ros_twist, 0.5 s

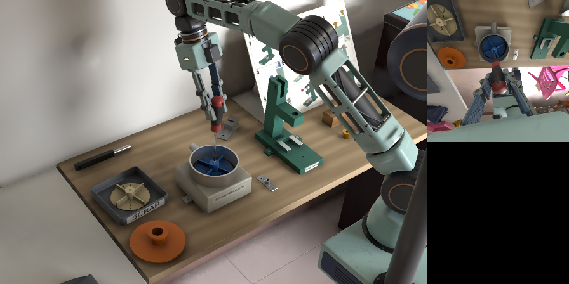R 513 142 1047, -35 -9 -93, 25 -97 0, 32. Base. Camera -466 935 1949, 61 -49 -63, -61 -79 3

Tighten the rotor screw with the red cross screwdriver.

twist: {linear: {x: -0.002, y: 0.005, z: 0.010}, angular: {x: -0.01, y: 0.01, z: 1.02}}
gripper: {position: 0.000}
cmd_vel: {linear: {x: 0.000, y: 0.000}, angular: {z: 0.000}}
